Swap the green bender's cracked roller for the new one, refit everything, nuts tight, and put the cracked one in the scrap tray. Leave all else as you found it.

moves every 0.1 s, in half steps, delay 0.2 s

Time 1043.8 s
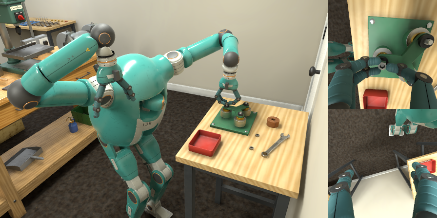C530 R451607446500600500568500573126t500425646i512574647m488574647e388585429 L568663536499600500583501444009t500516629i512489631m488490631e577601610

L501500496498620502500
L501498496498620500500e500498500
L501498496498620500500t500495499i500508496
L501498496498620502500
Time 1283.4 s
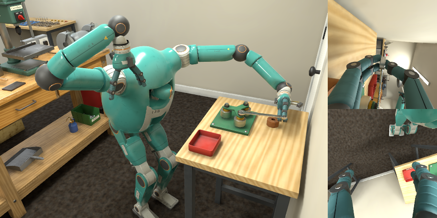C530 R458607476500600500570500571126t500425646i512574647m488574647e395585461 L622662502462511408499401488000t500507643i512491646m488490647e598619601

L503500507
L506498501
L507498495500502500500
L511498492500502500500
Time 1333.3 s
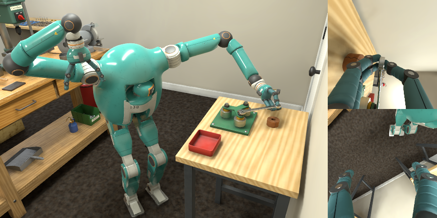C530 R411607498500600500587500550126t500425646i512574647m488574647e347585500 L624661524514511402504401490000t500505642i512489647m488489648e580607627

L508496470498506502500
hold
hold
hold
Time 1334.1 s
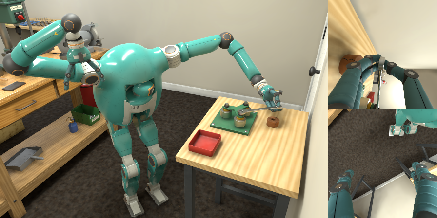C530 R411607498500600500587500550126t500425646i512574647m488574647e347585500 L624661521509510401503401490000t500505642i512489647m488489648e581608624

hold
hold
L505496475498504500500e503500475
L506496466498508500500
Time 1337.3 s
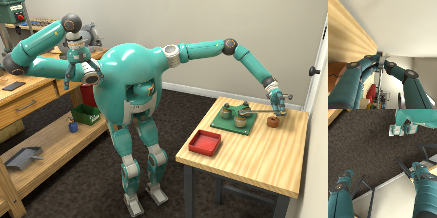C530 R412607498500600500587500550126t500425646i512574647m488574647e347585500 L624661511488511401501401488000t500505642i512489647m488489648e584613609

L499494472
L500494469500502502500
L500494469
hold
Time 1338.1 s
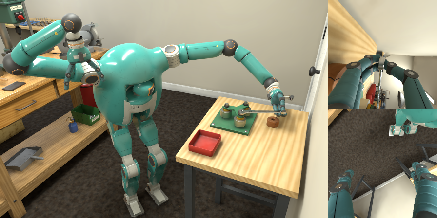C530 R412607498500600500587500550126t500425646i512574647m488574647e347584500 L624661510486511402500401489000t500505642i512489647m488489648e584614607

L498494470500504502500
L498494470
hold
hold
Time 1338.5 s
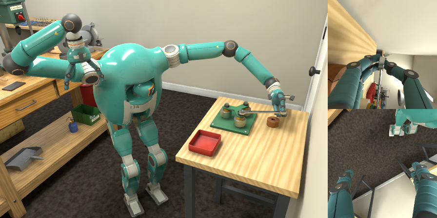C530 R412607498500600500587500550126t500425646i512574647m488574647e347585500 L624661509484511402500401488000t500505642i512489647m488488648e584614605

L499494472
L498496470498502500500
L498494470
hold
hold
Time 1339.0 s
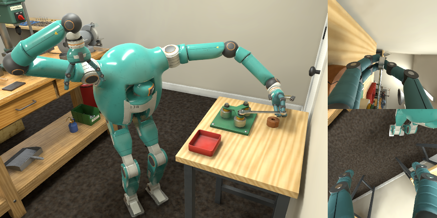C530 R412607498500600500587500550126t500425646i512574647m488574647e347584500 L624661509483511402500401489000t500505642i512489647m488488648e584615604

hold
L501496485500498502500
L502496500500494502500
L504496509500492502500
L503496518500492500500
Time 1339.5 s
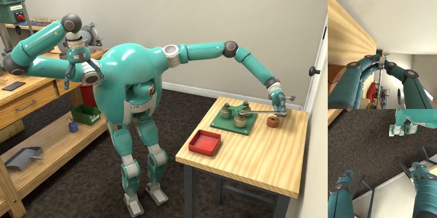C530 R412607498500600500587500550126t500425646i512574647m488574647e347585500 L624661509483511402500401489000t500505642i512489647m488489648e584615605

L503498518500492500500
L503498514500494502500t500476484i500524487
L502498510500496502500
L501498506500496502500
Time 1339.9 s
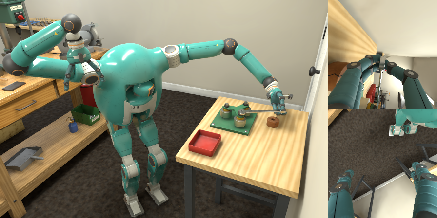C530 R412607497500600500587500550126t500425646i512574647m488574647e346584500 L625661512489511401501401489000t500506643i512490647m488489648e584613610

L504500501
L508500498500502500500
L511498496500504500500
L509498496
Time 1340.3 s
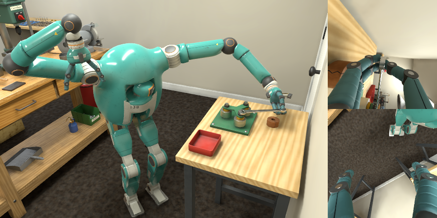C530 R412607497500600500587500550126t500425646i512574647m488574647e347585500 L626660513490511401502401489000t500506643i512490647m488489648e583612611

L506500497
hold
hold
hold
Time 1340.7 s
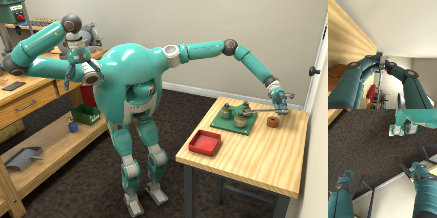C530 R412607497500600500587500550126t500425646i512574647m488574647e347585500 L627660513489511401501401489000t500506643i512490647m488489648e584613609

L511496502
L519492504
L519486504
L515482503
L508484500
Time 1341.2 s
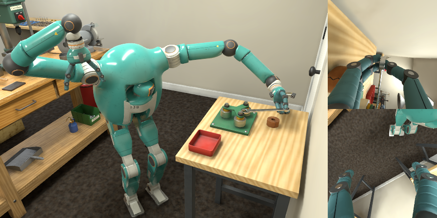C530 R412607497500600500587500550126t500425646i512574647m488574647e347585500 L630660513489511401501401489000t500506643i512490647m488489648e584614608

hold
hold
hold
L500486502
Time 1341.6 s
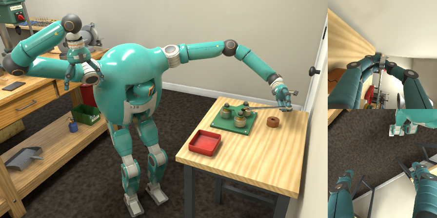C530 R412607497500600500587500550126t500425646i512574647m488574647e347585500 L632657513489511401501401488000t500506643i512490647m488489648e584614607

L496470503
L483464509
L471468518
L453480530
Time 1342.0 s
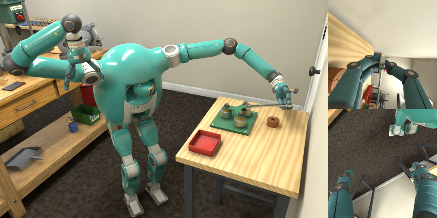C530 R412607497500600500587500550126t500425646i512574647m488574647e347585500 L631653514489511401501401489000t500506643i512490647m488489648e584612609

L438494536
L432502538500502502500t500475483i500523488
L435502535
L448502528
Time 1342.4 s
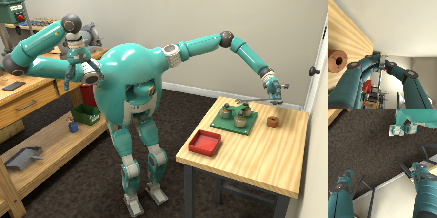C530 R412607497500600500587500550126t500425646i512574647m488574647e347584500 L620650520489511401501401489000t500506643i512490647m488489648e581605622

L465500519
L483500509
L494500503
hold
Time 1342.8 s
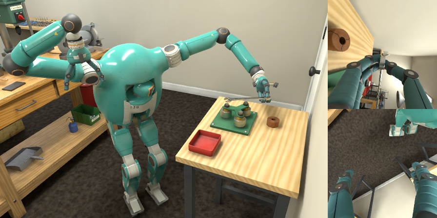C530 R412607497500600500587500550126t500425646i512574647m488574647e347585500 L610649526489511401501401489000t500506643i512490647m488489648e578603633

L500500500
hold
B502505500
B505512500
B507520501
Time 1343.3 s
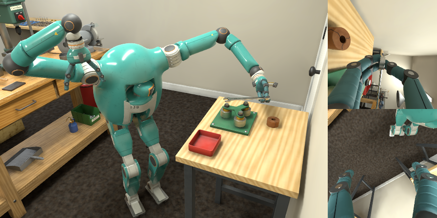C530 R412607497500600500587500550126t500425646i512574647m488574647e347585500 L610650526488511401501401489000t500506643i512490647m488489648e577603633

B509527501
B511530501
B511529501
B509526501
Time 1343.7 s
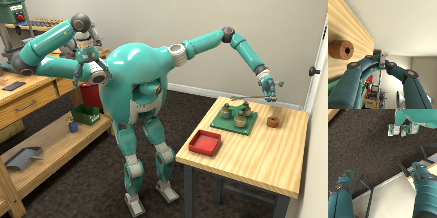C530 R422607499500600500587500550126t500425646i512574647m488574647e355585501 L620650528489511401501401489000t500506643i512490647m488489648e585603635

B507520501
B505512500
hold
hold
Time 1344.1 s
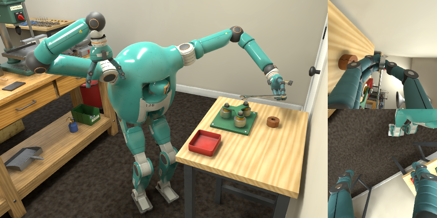C530 R434607501499600500586501550126t500425646i512574647m488574647e367584503 L631650531489511401501401489000t500506643i512490647m488489648e597603638

hold
hold
hold
hold
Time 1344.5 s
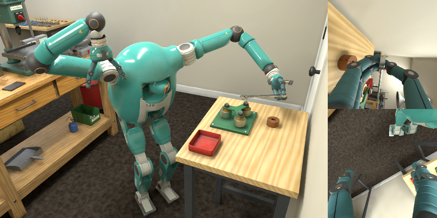C530 R433607501500600500586500550126t500425646i512574647m488574647e368584503 L631649530489511401501401489000t500506643i512490647m488489648e598603637

hold
L499508484
L501520465498502502500
L501532441499502504500t500474482i500522488m500527486
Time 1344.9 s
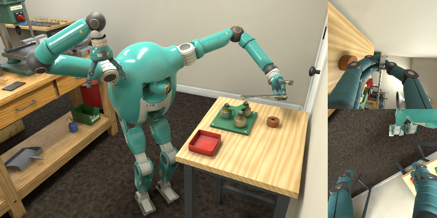C530 R433607501500600500586500550126t500425646i512574647m488574647e368585503 L631650530489511401501401489000t500506643i512490647m488489648e598603638

L500538429499502504500
L500532435499502504500
L501524455
L500512478500500502500
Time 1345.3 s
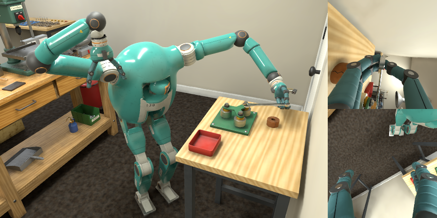C530 R433607501500600500586500550126t500425646i512574647m488574647e368585503 L631657517487510401503401490000t500505643i512490647m488489648e603606626

hold
hold
L499500504500498502500
L499500506
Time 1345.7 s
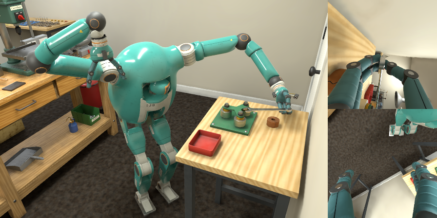C530 R433607501500600500586500550126t500425646i512574647m488574647e368584503 L631659513486509401504401490000t500505642i512490647m488489648e604609619

L499502504500498502500
L496506501
L494508499
L494506499
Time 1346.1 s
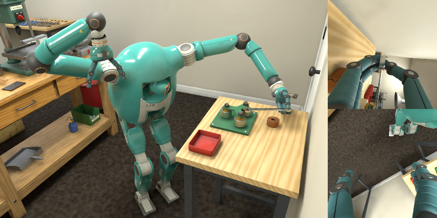C530 R433607501500600500586500550126t500425646i512574647m488574647e368584503 L631660513488510401505401490000t500505642i512490647m488489648e604609620

L494504499
L494504499
L494504499
L491504498
